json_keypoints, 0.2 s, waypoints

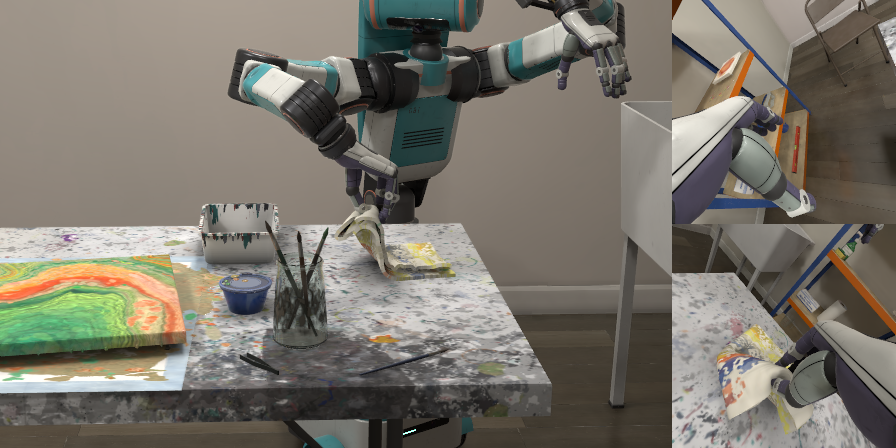R 557 -474 860, 1 5 -100, 26 96 5, 6, tips 15 39 122, 21 61 122, 3 57 124, -13 53 120, -28 55 107. L 637 -68 1047, 0 0 -100, -100 0 0, 93, tips 15 10 122, 21 -103 119, 4 -105 123, -13 -106 119, -28 -102 98. Camera 2002 -1551 1355, -79 55 -27, 57 82 0
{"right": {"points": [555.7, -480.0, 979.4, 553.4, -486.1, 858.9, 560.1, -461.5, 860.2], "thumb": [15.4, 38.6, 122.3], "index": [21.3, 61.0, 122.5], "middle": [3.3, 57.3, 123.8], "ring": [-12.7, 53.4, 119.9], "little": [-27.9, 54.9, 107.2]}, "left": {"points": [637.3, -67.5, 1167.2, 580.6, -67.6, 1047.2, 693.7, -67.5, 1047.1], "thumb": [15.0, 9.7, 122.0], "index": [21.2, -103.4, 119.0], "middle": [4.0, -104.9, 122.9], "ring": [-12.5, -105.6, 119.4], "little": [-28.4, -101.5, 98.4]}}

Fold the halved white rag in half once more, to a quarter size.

{"right": {"points": [559.1, -469.5, 975.7, 557.4, -472.8, 855.4, 563.2, -453.7, 856.4], "thumb": [15.4, 43.2, 121.3], "index": [21.3, 59.8, 122.5], "middle": [3.7, 52.6, 122.0], "ring": [-12.7, 53.2, 119.8], "little": [-27.9, 54.4, 107.3]}, "left": {"points": [637.3, -67.4, 1167.2, 580.6, -67.4, 1047.2, 693.7, -67.5, 1047.1]}}
